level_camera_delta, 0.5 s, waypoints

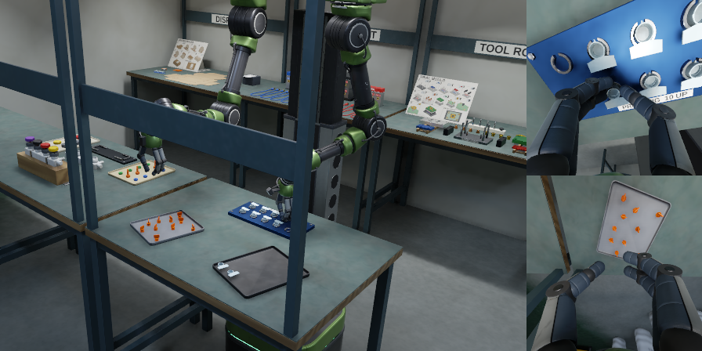R -375 678 1719, 0 100 0, 85 0 -52, 26, tips 0 -22 145, 12 21 147, -12 21 147. L 118 871 1773, 1 100 -6, -47 6 88, 12, tips 0 16 146, 12 -10 146, -12 -16 147. Base. Camera 1727, 2 37 93, 100 -4 0

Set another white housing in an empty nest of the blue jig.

R500500500500500500501t500500500i500500500m500500500 L500501500500500500514t500506500i500490501m500494500 B500500500
